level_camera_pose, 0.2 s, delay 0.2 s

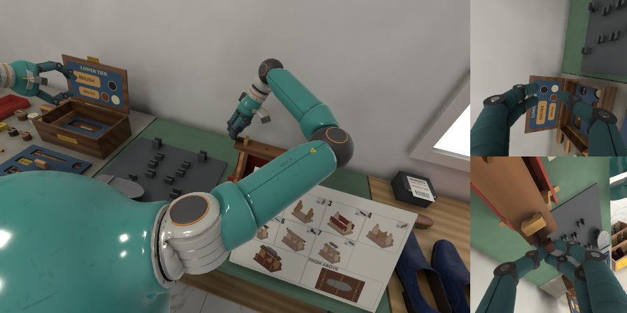R 53 479 670, -34 94 -2, -65 -25 -72, 1, tips 0 -10 145, 12 16 147, -12 0 144. L -465 373 687, 42 47 78, -8 87 -48, 32, tips 0 25 145, 12 -24 146, -12 -24 146. Base. Camera 711, 7 66 75, 99 -11 0
R513620417466594498435475428001t500500500i500500500m500500500 L384593422542547578492587452032t500500500i500500500m500500500 B500500500

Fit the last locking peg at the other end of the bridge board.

R515621417475597496433479429000t500507497i500487495m500499500
